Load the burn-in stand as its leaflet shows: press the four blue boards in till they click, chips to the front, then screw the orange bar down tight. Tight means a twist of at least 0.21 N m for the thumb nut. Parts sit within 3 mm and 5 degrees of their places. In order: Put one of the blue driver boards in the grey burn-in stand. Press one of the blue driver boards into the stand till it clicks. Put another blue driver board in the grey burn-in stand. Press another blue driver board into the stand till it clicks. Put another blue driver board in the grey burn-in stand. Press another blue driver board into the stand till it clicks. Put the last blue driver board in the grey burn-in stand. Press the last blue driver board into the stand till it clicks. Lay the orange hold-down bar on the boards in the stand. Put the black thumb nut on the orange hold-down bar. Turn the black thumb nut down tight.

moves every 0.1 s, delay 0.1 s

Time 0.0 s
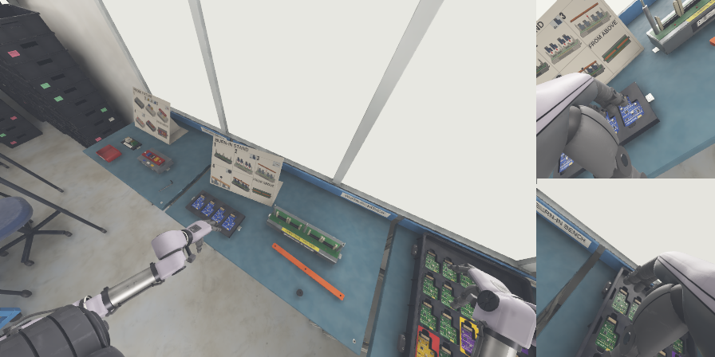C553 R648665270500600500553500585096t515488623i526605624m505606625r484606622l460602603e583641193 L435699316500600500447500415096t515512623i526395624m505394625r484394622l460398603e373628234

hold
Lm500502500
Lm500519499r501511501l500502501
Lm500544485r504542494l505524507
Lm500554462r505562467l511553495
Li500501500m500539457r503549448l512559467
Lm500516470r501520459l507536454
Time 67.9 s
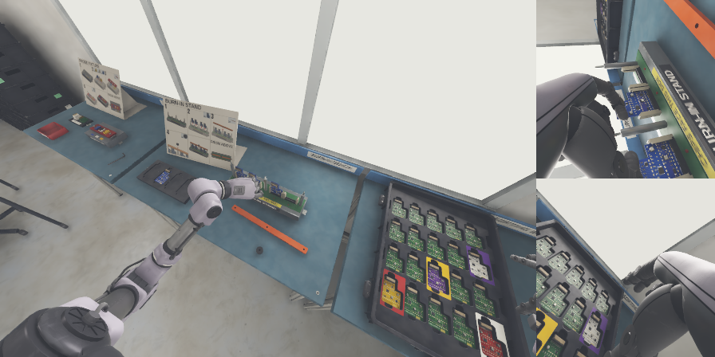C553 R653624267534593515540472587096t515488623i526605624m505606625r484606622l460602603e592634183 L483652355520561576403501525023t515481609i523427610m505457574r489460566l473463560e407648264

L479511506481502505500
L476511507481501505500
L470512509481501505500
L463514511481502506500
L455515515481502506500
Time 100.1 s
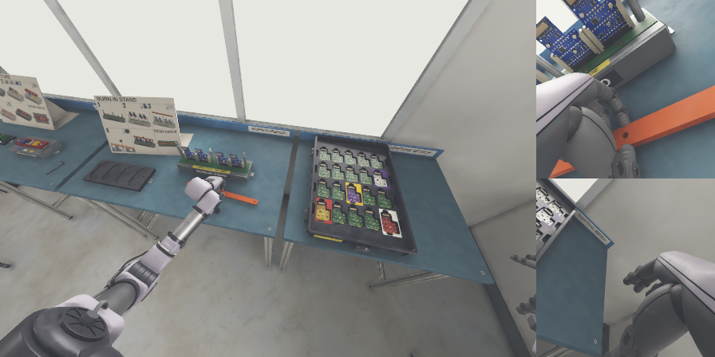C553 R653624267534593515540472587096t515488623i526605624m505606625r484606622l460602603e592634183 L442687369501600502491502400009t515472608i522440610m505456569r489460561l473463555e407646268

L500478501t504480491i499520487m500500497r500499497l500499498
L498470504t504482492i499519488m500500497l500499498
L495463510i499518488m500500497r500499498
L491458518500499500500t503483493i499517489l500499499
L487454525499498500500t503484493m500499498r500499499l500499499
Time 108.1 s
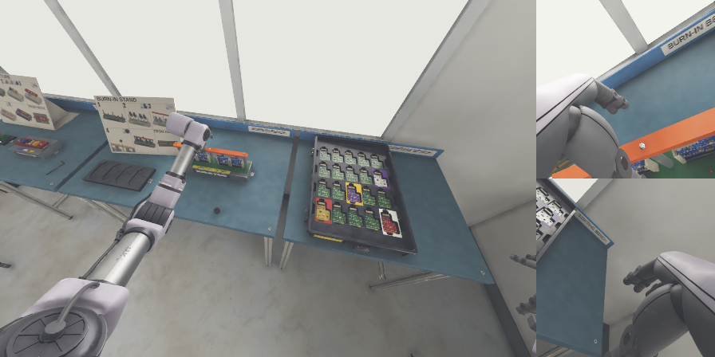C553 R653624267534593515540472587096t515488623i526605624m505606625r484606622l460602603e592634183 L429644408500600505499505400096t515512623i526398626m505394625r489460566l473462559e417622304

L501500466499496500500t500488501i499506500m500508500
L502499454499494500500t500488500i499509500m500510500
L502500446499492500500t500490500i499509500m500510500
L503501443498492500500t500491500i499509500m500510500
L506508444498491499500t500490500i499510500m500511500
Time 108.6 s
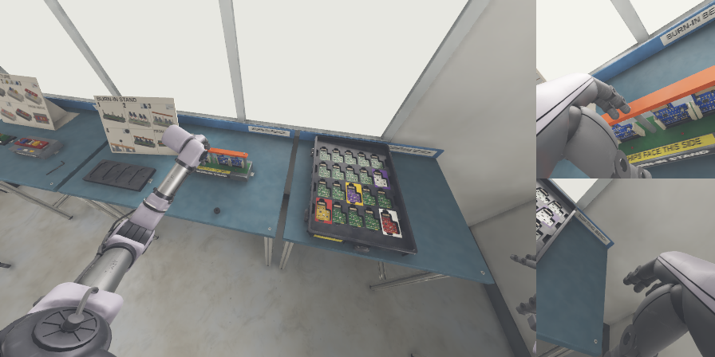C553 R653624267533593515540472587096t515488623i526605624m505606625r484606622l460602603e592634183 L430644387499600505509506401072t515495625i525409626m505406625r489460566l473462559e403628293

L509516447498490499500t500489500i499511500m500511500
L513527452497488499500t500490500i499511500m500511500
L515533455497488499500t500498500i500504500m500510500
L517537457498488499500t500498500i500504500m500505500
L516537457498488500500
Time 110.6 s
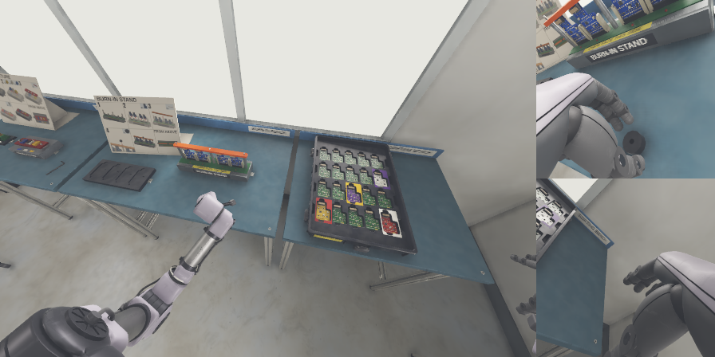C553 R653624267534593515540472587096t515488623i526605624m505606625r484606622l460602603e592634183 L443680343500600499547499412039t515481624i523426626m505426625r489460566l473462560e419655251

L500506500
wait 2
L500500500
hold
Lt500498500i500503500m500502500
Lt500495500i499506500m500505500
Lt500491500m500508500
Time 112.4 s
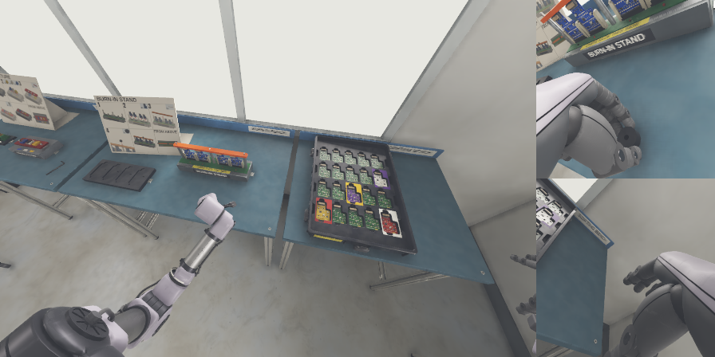C553 R653624267534593515540472587096t515488623i526605624m505606625r484606622l460602603e592634183 L443682343500600500547500412020t515471624i522435625m505436624r489460562l473462556e419655250

L502487504500499500500r500499497l500500498
L506484509500497500500r500499497l500499498
L514485519500494500500t501486496m500506498l500499498
L521487529500491500500t501484496i499509498r500499498l500499498
L527489538500488500500t501483495i499510497m500507497l500499498
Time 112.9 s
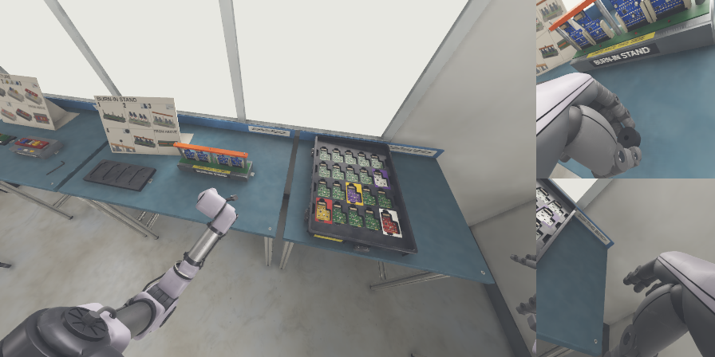C553 R653625267534593515540472587096t515488623i526605624m505606625r484606622l460602603e592634183 L445676347500600500551500414020t515471623i522435625m505436624r488459557l473461553e424655256

L530490543500486500500r500499499
L532488541500485501500i499511497m500508497r500499499l500499499
L533483535500483501500t502482494
L533476526501482500500t502480493i499512496m500509497r500499500
L532470520501482500500t502479493
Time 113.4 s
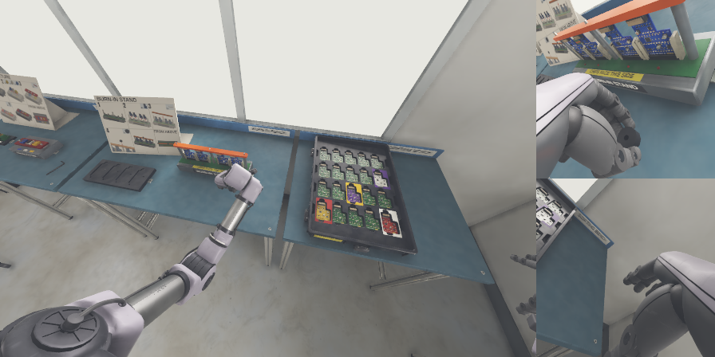C553 R653625267534593515540472587096t515488623i526605624m505606625r484606622l460602603e592634183 L460669366500600499571499430020t515471624i522435625m505436624r488457555l472460551e450648277

L532466517501481500500t502480494
L532466515500481500500t502481494
L533465515500480500500
L531466514500481501500t502483495i499510497m500508497
L530466514500482500500t502484495m500507497
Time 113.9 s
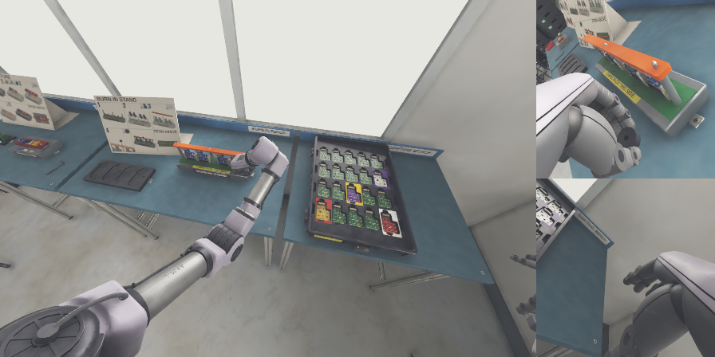C553 R653624267534593515540472587096t515488623i526605624m505606625r484606622l460602603e592634183 L476653375500600500590500457020t514471624i522436625m505436625r488457556l472460551e471630292

L528469513500483500500m500507498
L521477510500487500500i499509498
L513485506500492500500t502485496
L506494502
hold
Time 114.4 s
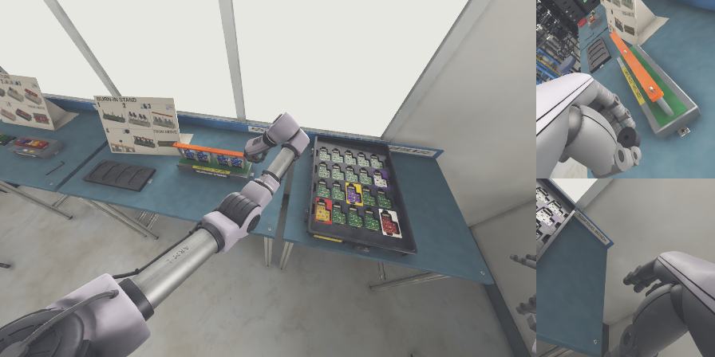C553 R653624267534593515540472587096t515488623i526605624m505606625r484606622l460602603e592634183 L489639381500600500598500482020t515471624i522435626m505436625r488457556l472460551e482607303

Lt501486496i499508497m500506498
Lt501487497m500505498
Lt501488497 B500501500
Lt501487496 B499507500
Lt501485496 B498518500
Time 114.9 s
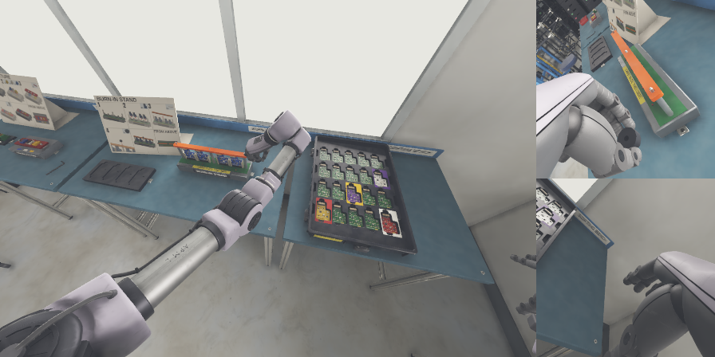C553 R653624267534593515540472587096t515488623i526605624m505606625r484606622l460602603e592634183 L489639381500600500598500482020t515472624i522436625m505436625r488457556l472460551e483605303

B496531501
Lt502484496i499509498m500506498 B493544501
L498499501t502484495 B491554501
B490561500
Lt501486496i499509497 B490565501
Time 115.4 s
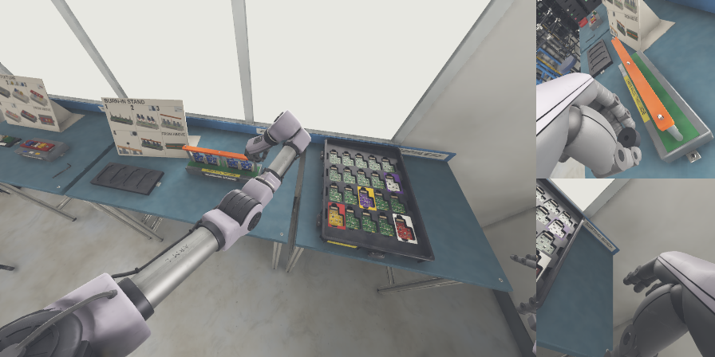C553 R653624267534593515540472587096t515488623i526605624m505606625r484606622l460602603e592634183 L489639381500600500598500482020t515471624i522435625m505436625r488457556l472460551e482605303

Lt501488496 B490565501
Lt501488497i499508498m500506498 B490565501
Lm500505498 B491560501
Lt502486496m500506498 B492554501
B494542500
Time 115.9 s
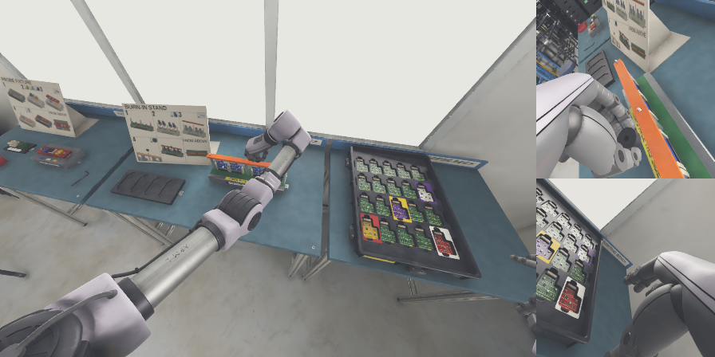C553 R653625267534593515540472587096t515488623i526605624m505606625r484606622l460602603e589634185 L489639381500600500598500482020t514471624i522436625m505436625r488457556l472460551e480605304

B495531500
Lt501488497m500505498 B497519500
L501500499
hold
L502500499500499500500
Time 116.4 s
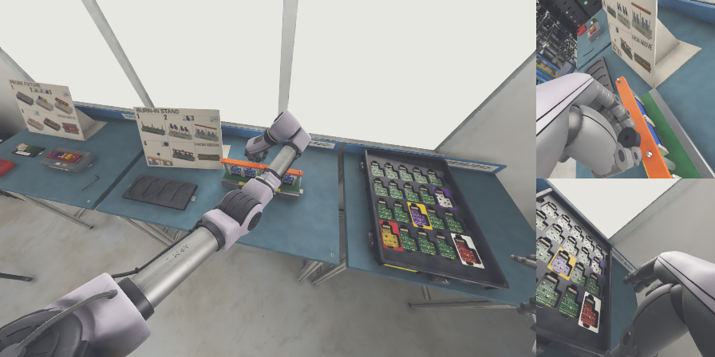C553 R653625267533593515540472587096t515488623i526605624m505606625r484606622l460602603e592634183 L489639382500600500598500482020t515471624i522435626m505436625r488457556l472460551e483605303

hold
hold
hold
Lt501489497i500507498m500504498
hold
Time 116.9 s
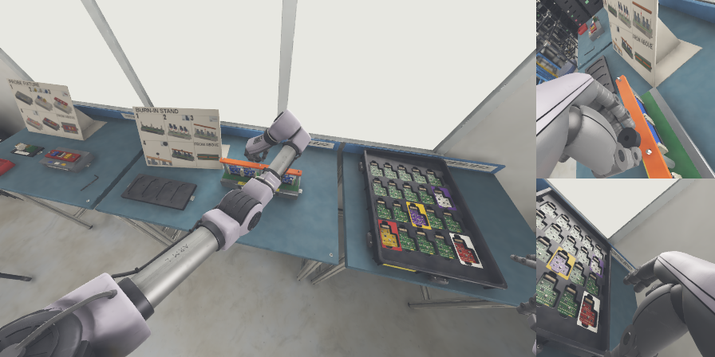C553 R653625267534593515540472587096t515488623i526605624m505606625r484606622l460602603e592634183 L489639381500600500599500483020t515471624i522435626m505436625r488457556l472460551e483605303

hold
L501504501500498500500t501488497
L502508501500495500500t501487496i499508497m500505498
L504512501500492500500t501486496
L504513501500491500500m500506498
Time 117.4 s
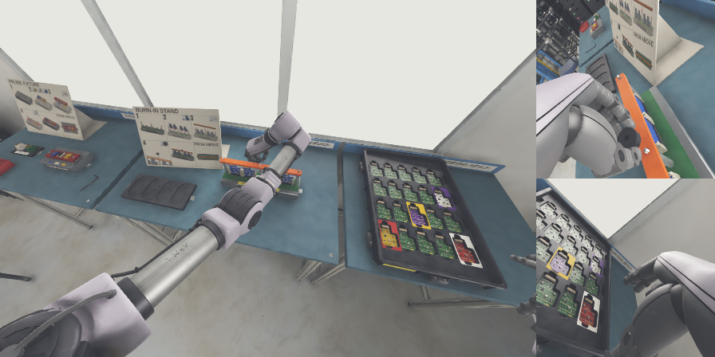C553 R653625267534593515540472587096t515488623i526605624m505606625r484606622l460602603e592634183 L489640382500600500599500486020t515471624i522435625m505436625r488457556l472460551e483604304

L503512501500493500500t501484495i499509497m500507497
L502509501500496500500t501482494i499510497
L501506500m500508497
L500504500t502482494i499511497
Lt502485496i499509498m500507498
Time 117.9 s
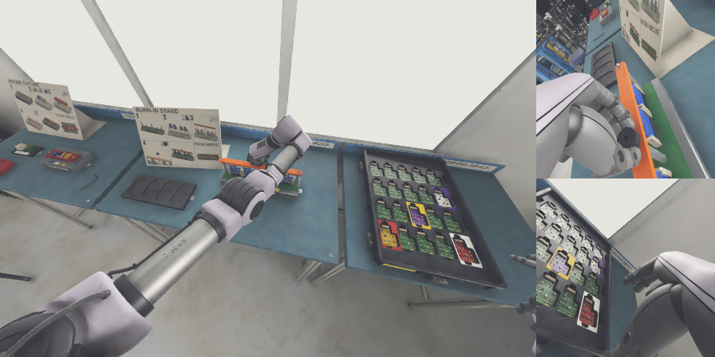C553 R653625267534593515540472587096t515488623i526605624m505606625r484606622l460602603e592634183 L491646382500600500600500496020t514471624i522436625m505436625r488457556l472460551e484596306

Lt502487496i499508498m500505498
Lt502484496m500506498
Lt502483495i499509497
L500501500500501500500t502480494i499511497m500508497
L500500500500507500500t503477492i499512496m500509496
L499499500500514500500t503475492i499513496m500511496
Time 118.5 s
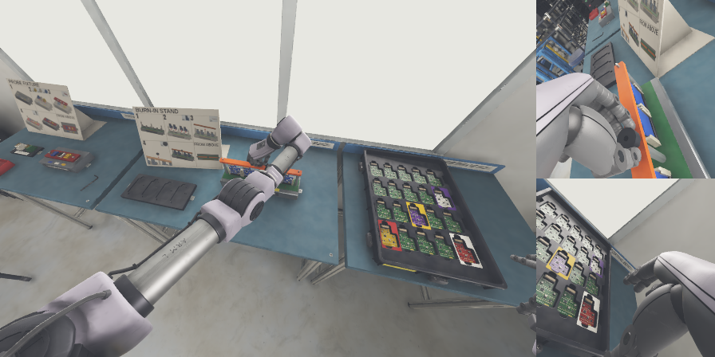C553 R653624267534593515540472587096t515488623i526605624m505606625r484606622l460602603e592634183 L491646382500600500600500495020t514471624i522436625m505436625r488457556l472460551e484596306

L499499500500517500500
L499499500500518500500
L500500500500531499500t502477492i499512496m500509496
L500500500500546499500t502479493i499511497m500508497
L500500500501556500500t502481494i499510497
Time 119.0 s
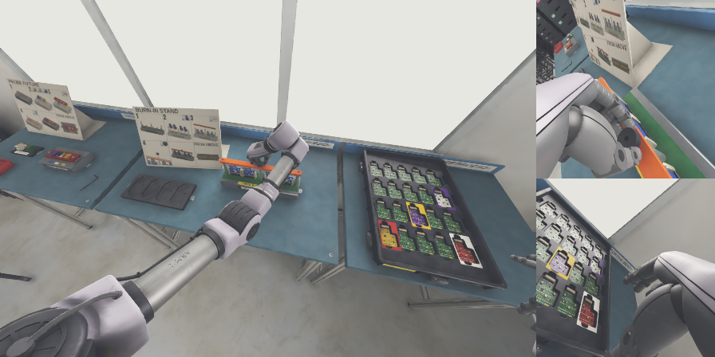C553 R653624267534593515540472587096t515488623i526605624m505606625r484606622l460602603e592634183 L491646382501600499589499455019t515471624i522436625m505437625r488457556l472460551e481613300

L500500500501558500500m500507497
L500500500501559500500t501482494
L500500500500558500500t501483495i499510497m500506498
L499500500500559500500
L499500500500560499500
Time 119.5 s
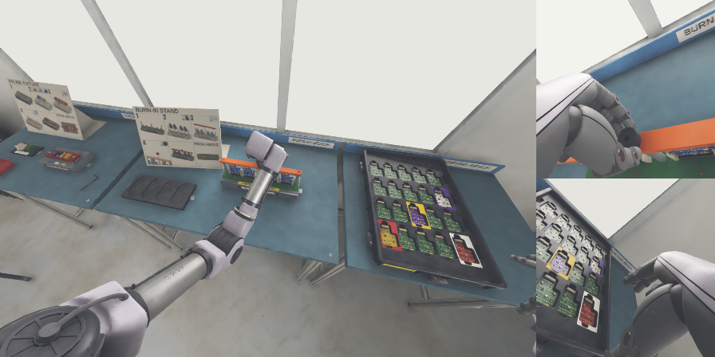C553 R653624267533593515540472587096t515488623i526605624m505606625r484606622l460602603e592634183 L491646382499600500508500400020t515471624i522436625m505436625r488457556l472460551e469633290

L499500500500559499500
L499500500499558499500
L499500500499558499500
L499500500499560499500
L499500500499560499500
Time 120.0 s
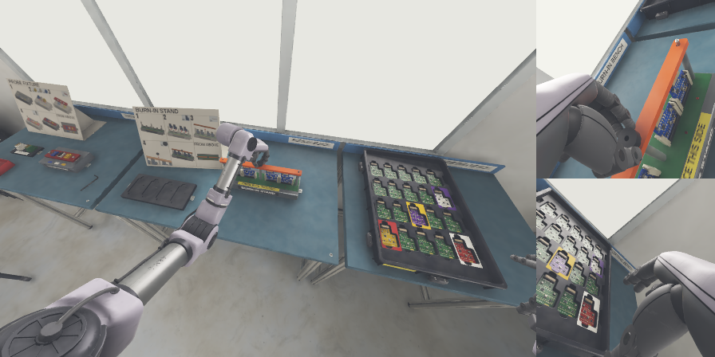C553 R653625267534593515540472587096t515488623i526605624m505606625r484606622l460602603e592634183 L491646381499600501418499443020t515471624i522436625m505436625r488457556l472460551e449632298

L499500501498558499500
L499499501498549499500
L499499501499540499500
L499500500499533499500
L500499500499528500500
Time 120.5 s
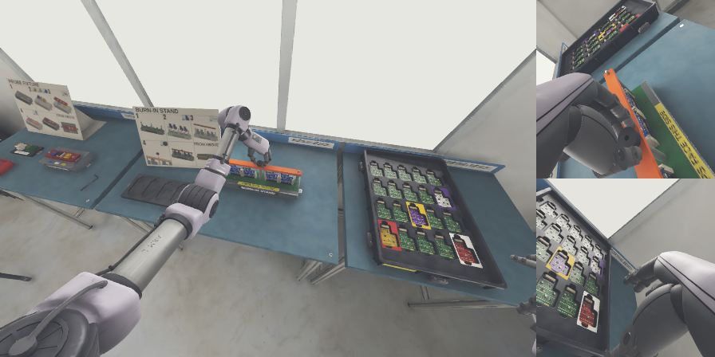C553 R653625267534593515540472587096t515488623i526605624m505606625r484606622l460602603e592634183 L490646382500600501403500526019t516471624i522436625m505436625r488457556l472460551e451612313

L500499500499517500500
Lt499484495m500507497
hold
hold
L500499500t500489497i500507498m500505498
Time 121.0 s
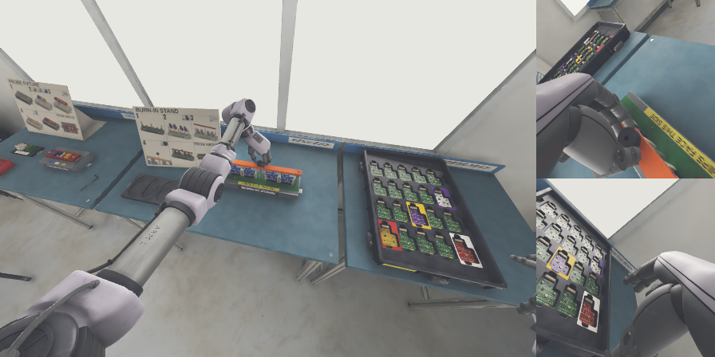C553 R653625267534593515540472587096t515488623i526605624m505606625r484606622l460602603e592634183 L490646382500600500411500545020t514471624i522436625m505436625r488457556l472460551e457599317

L500498500500498500500t500498500i500502500m500501500
L500499500500496500500t501500500i500499500m500499500
L500499500500493500500t501500500
L500499501500486500500t500500499i500499500
L500500500500477500500t500501500i500499500m500499500
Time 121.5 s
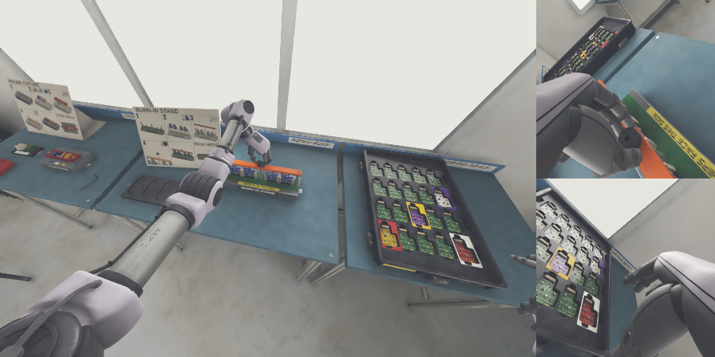C553 R653624267534593515540472587096t515488623i526605624m505606625r484606622l460602603e592634183 L490646382500600500409500541023t515473624i522434626m505434625r488457556l472460551e456602316

L500501500500464500500t500503500i500497500m500496500
L500501499500452500500t500504500i500496500
L501501499499444500500t500502500i500498500
L501501499500441500500r500502504l500502504
L502501500500441499500r500503506l500501504
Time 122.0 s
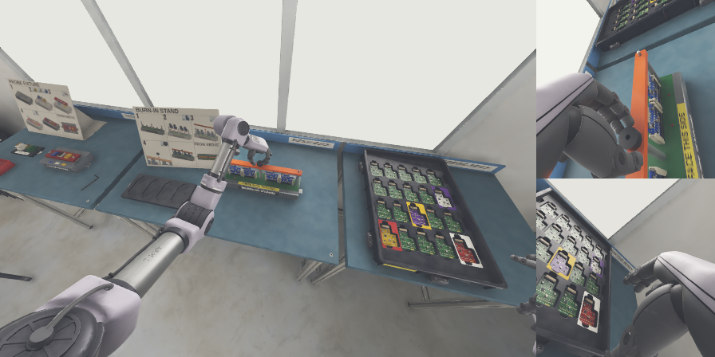C553 R653625267533593515540472587096t515488623i526605624m505606625r484606622l460602603e592634183 L491646382499600499407499464031t515476624i523430626m505430625r488457556l472460551e446624306

L501501500501441500500r500503507l500501505
L501501501500442500500r500501506l500501504
L501500501500442501500l500501504
L501500501500441502500
L501500500500441502500r500500501
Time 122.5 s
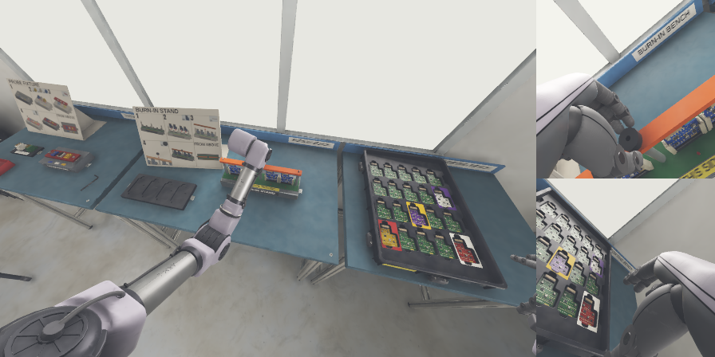C553 R653625267534593515540472587096t515488623i526605624m505606625r484606622l460602603e592634183 L491646382501600499484499401031t515476624i523430626m505430625r489460565l473462558e458635292

L501500500500441502500
L501500501500441502500
L501500501500441502500
L501499501500443502500
L500499500499450502500
